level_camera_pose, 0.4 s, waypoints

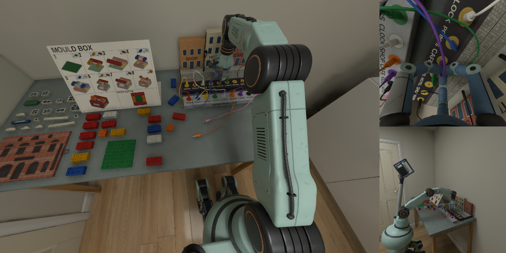R 174 490 601, 0 100 0, -5 0 100, 0, tips 0 -10 132, 4 2 132, -8 5 133. Base. Camera 553, 0 87 50, 100 0 0
R543623400500600500495500600000t500500500i500500500m500500500 B500500500

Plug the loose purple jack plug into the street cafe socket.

R543628400500600500495500600000t500508495i490494492m512492491
